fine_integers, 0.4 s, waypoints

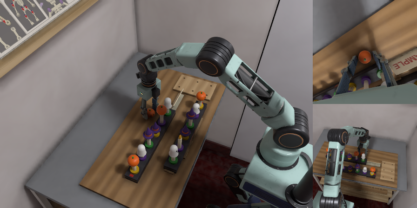R 599 0 50, 1 0 -100, -14 -99 0, 58. Base. Camera 90 715 1035, 38 -57 -73, -84 -54 -1
59872,15,5026,-31330,2233,-86,5778,0,0,0

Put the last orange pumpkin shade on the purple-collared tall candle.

59887,-14,4685,-31327,2241,-127,3775,-16,-7,0
